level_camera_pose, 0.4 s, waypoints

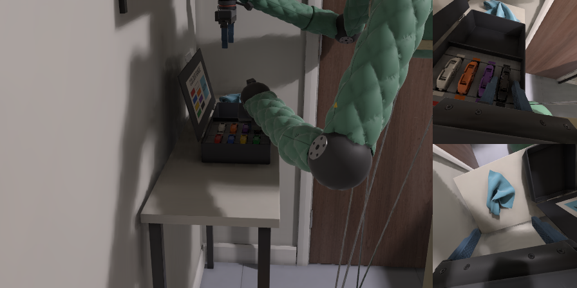R 37 338 1955, 0 100 0, -21 0 -98, 110. L 121 531 1559, 9 64 76, 99 0 -12, 32. Base. Camera 593, -1 35 94, 100 2 0
R509585739500600500479500402110 L530633640509564576599500488032 B500500500

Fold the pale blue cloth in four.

L530630640509564576599500488028
